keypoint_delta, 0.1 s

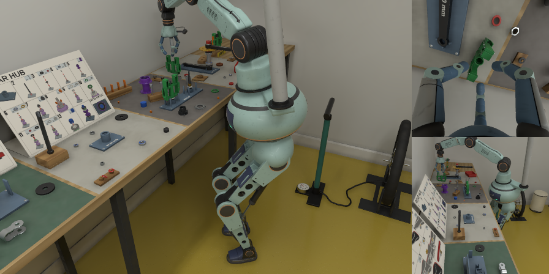R -215 508 1836, 0 100 0, -67 0 -74, 50, tips 0 -33 146, 28 16 147, -29 17 146. Base. Camera 1428, -2 50 87, 100 4 0

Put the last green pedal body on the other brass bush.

R500534499501500500501500500t500500500i500500500m500500500 B500500500
